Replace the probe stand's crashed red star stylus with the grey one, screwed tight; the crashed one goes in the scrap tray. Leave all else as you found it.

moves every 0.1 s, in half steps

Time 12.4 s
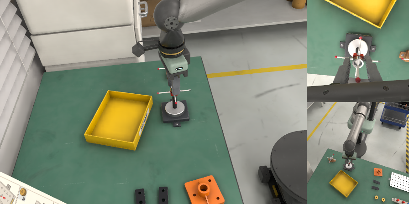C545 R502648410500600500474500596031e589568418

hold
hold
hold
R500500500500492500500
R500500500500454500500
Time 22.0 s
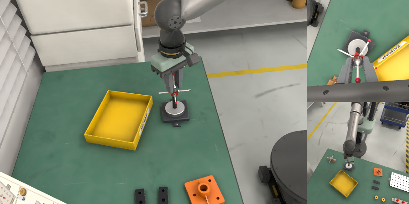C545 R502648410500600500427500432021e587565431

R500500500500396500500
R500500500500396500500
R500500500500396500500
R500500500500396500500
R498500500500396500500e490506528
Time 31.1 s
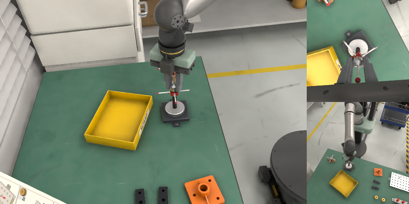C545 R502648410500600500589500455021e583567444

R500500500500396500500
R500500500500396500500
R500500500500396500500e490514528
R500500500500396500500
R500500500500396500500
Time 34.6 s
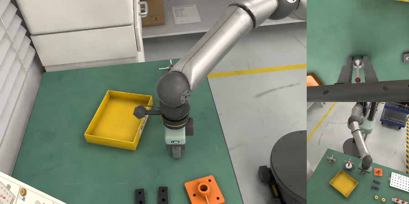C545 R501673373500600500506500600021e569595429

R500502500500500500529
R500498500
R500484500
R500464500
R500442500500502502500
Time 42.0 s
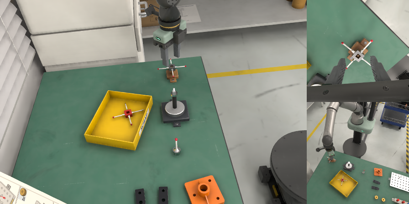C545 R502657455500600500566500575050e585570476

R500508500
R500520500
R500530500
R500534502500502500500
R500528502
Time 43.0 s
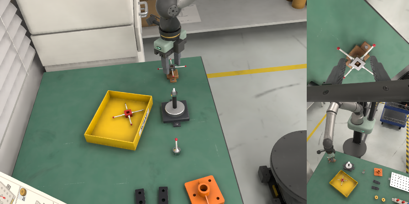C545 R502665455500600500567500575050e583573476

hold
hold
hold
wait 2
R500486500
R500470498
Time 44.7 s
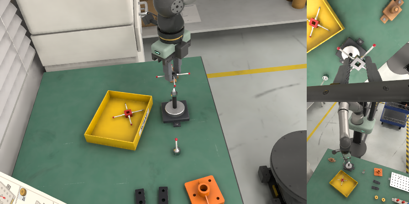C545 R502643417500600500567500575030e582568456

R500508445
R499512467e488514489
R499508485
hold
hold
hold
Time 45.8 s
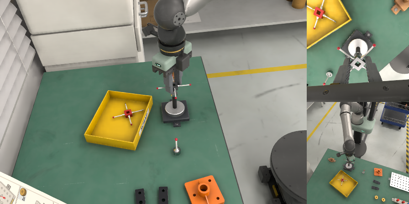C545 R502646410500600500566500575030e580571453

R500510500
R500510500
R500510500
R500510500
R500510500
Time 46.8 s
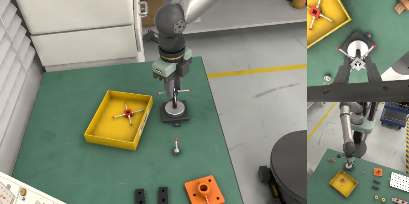C545 R502652410500600500566500575030e579572453

R500502500500500500517
R500498500
R500484500
R501468496
R499464475500492500500
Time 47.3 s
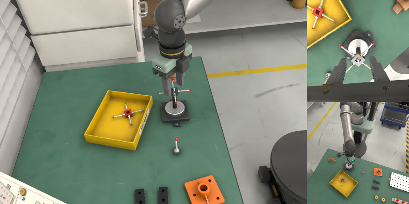C545 R502647409500600500565500576047e580571453

R499468451500482500500
R499482432500472498500
R498494428500466500500
R498500428500464500500
R499502430500464500500
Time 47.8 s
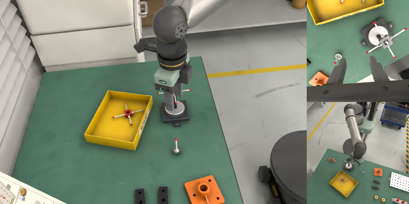C545 R501643391500600500540500592047e577576442

R497508430500464500500
R499514432500464500500
R499528438500466500500
R497540448500472502500
R499540467500480502500
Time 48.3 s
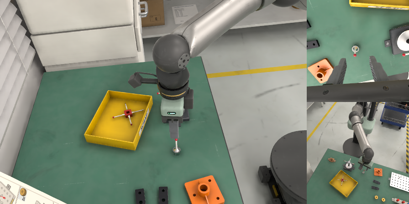C545 R501650375500600500512500599047e573586429

R501532486500488500500
R498520498500494500500
R498510500
hold
hold
hold
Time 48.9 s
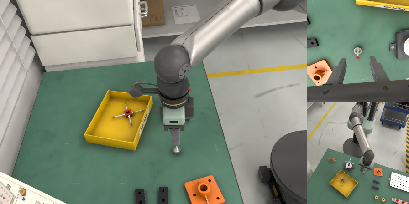C545 R501655373500600500506500600047e572588428

R500510500
R500524500
R500542500
R500552500
R500556500
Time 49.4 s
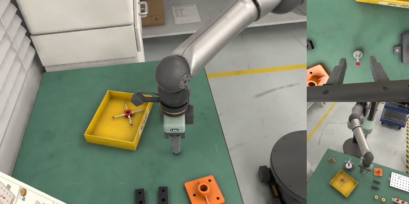C545 R501661373500600500506500600047e571591429

R500552500
R500540500
R500526500
R500512500
hold
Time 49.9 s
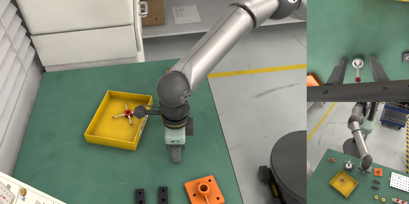C545 R501673373500600500506500600047e569594429

hold
R500500500500500500460
R500500500500500500460
R500500500500500500466
hold
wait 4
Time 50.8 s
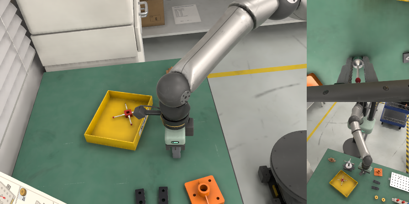C545 R501673373500600500506500600021e569594429

R500484500
R500466500500498500500
R501444504500494500500
R500428508500490500500
R502414521500484500500
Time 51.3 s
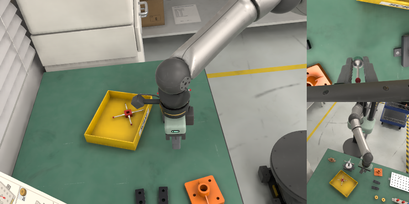C545 R501661374500600500502500600021e571589429

R500410535500478500500e511464531
R502424558500474500500
R501446580500474498500
R504468593500474498500
R503488599500476500500
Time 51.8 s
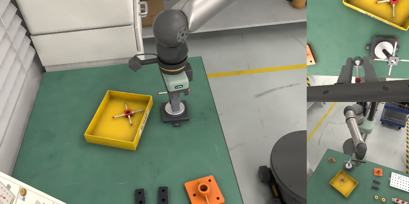C545 R501643392500600500478500598021e575578444

R502498591500480500500
R502502576500484498500
R501508551500490498500
R499512531500496500500
R501508513
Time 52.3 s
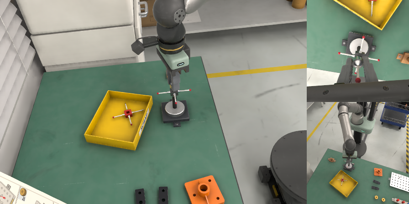C545 R502645410500600500466500594021e578574457

hold
hold
hold
R500502500500494500500
R500506500500488500500
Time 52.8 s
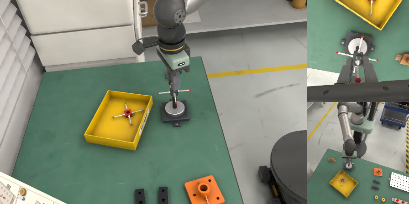C545 R502645410500600500463500593021e578574457

R500508500500488500500
R500508500
R500508500500498500500
R500510500
R500508498
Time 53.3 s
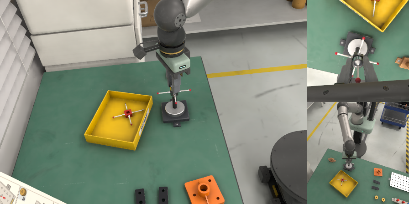C545 R502647410500600500459500591021e577575458

hold
R500502500
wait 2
R500502500500544500500
R500502500500590500500
R500502500500604500500
R500502500500604500500
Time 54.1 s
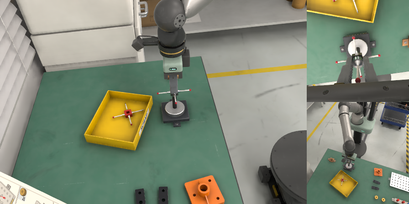C545 R502648410500600500512500599021e579573455

R500502500500604500500e505490485
R500502500500604500500
R500502500500604500500
R500502500500604500500
R500502500500604500500
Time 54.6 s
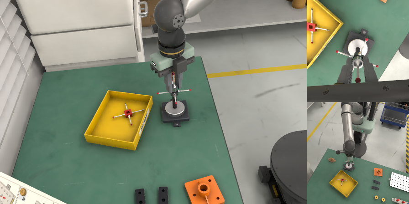C545 R502648410500600500586500552021e581569450

R500502500500602500500
R500502500500604500500
R500502500500604500500
R500502500500604500500
R498502500500604500500
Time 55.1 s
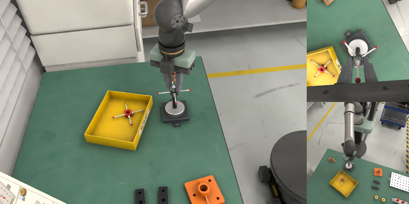C545 R502648410500600500584500446021e583567443

R498502500500604500500
R498502500500604500500
R498502500500602500500
R498502500500604500500
R498502500500604500500
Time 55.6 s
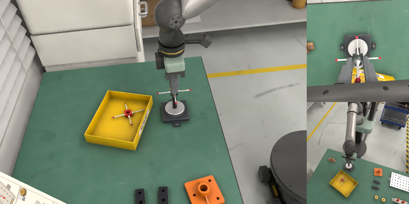C545 R502648410500600500500500400021e585565436

R498502500500604500500e503498484
R498502500500604500500
R498502500500604500500
R498502500500604500500
R498502500500604500500
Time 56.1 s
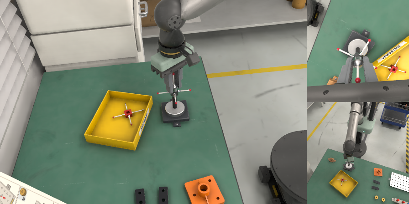C545 R502648410500600500421500439021e587565431

R500502500500604500500
R500502500500604500500
R500502500500604500500
R500502500500604500500
R500500500500604500500
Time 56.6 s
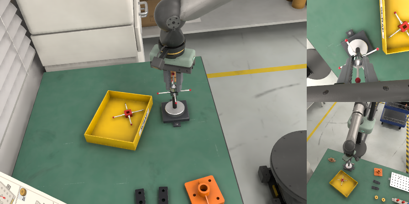C545 R502648410500600500406500534021e588566424

R500500500500604500500
R500500500500604500500
R500500500500596500500
R500500500500558500500
R500500500500520500500
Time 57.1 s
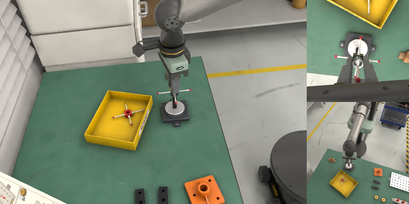C545 R502648410500600500472500596021e589567418

hold
hold
R500500500500498500510
hold
hold
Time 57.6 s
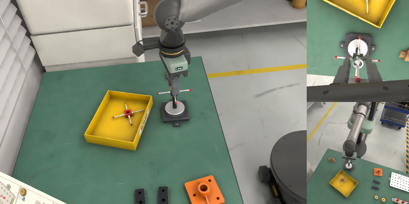C545 R502648410500600500475500597031e589567418

hold
R500500500500494500500
R500500500500456500500
R500500500500416500500
R500500500500398500500
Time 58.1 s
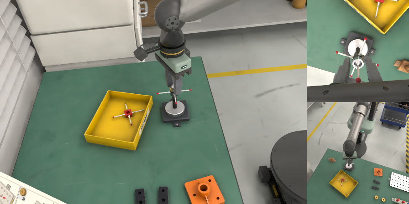C545 R502648410500600500444500583031e589566420

R500500500500396500500
R500500500500396500500
R500500500500396500500
R500500500500396500500
R500500500500396498500
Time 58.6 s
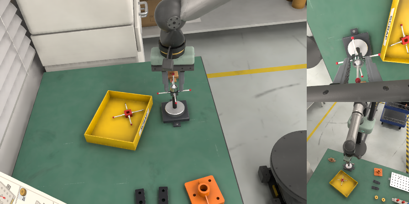C545 R502648410500600500400500507031e588565427

R500500500500396498500
R500500500500398500500
R500500500498398500500
R500500500500396500500e491502531
R500500500500396500500
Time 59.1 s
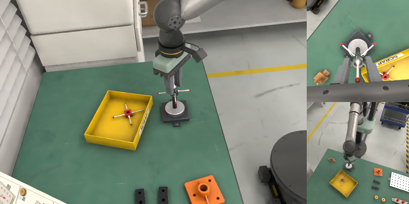C545 R502648410500600500449500414031e586565434

R500498500500396500500
R498500500500396500500
R500502500500396500500
R500502500500396500500
R500500500500396500500
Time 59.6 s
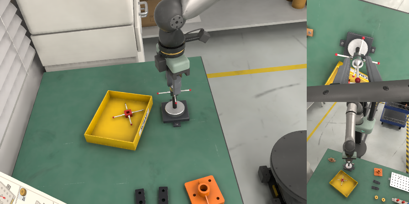C545 R502648410500600500546500411031e584566440

R500500500500398500500
R500500500500396500500
R500500500500396500500
R500500502500396500500
R500500500500396500500
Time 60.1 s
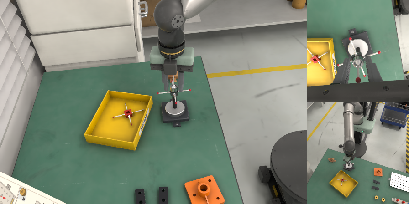C545 R502648410500600500600500492031e582568446

R500500500500396500500
R500500500500396500500
R500500500500398500500
R500500500500396500500
R500500500500396500500
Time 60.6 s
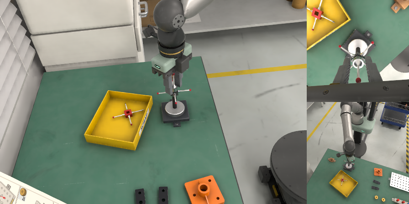C545 R502648410500600500560500580031e580571452

R500500500500396500500e490516526
R500502500500396500500
R500500500500396500500
R500500498500404500500
R500500500498442500500
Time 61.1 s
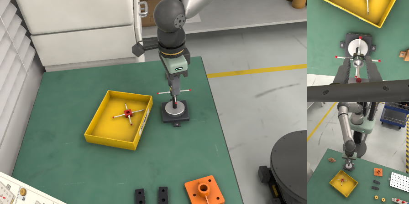C545 R502648410500600500467500594031e577575458

R500502500498480500500
R500500500
R500500500500502500470
hold
R500500500
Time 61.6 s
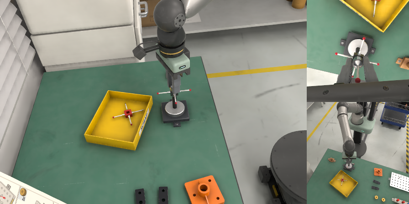C545 R502648410500600500459500591021e577575458

hold
R500500500500506500500
R500500500500544500500
R500500500500584500500
R500500500502602500500
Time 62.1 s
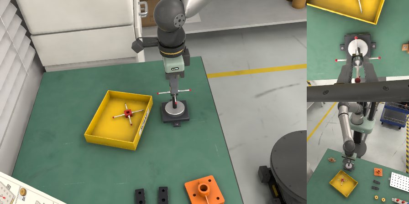C545 R502648410500600500502500600021e578574457

R500500500502604500500
R500500500500602500500
R500500500500604500500
R500500500500604500500
R500500500500604500500
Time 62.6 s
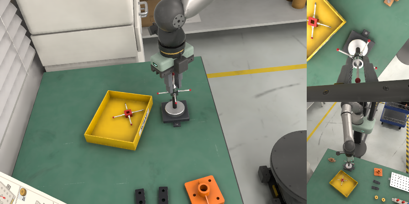C545 R502648410500600500580500561021e581570450

R500500500500604500500e506492483
R500500498500604500500
R500500500500604500500
R500500498500604500500
R498500500500604500500
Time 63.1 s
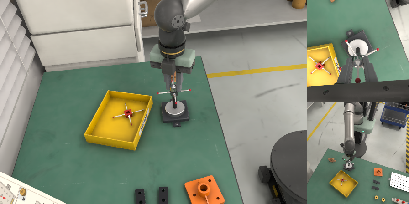C545 R502648410500600500589500455021e583567445

R498500500500604500500
R498500500500604500500
R498500500500602500500
R498500500500604500500
R498500500500604500500
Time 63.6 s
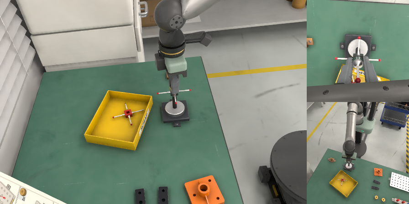C545 R502648410500600500520500402021e585566438

R498500500500604500500
R498500500500604500500
R498500500500604500500
R498500500500604500500
R498500500500604500500
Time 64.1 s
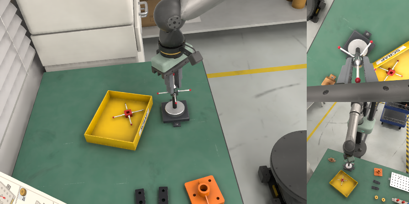C545 R502648410500600500421500439021e586565431

R498500500500604500500e503500484
R498500500502604500500
R500500500502602500500
R500500500500604500500
R500500500500604500500
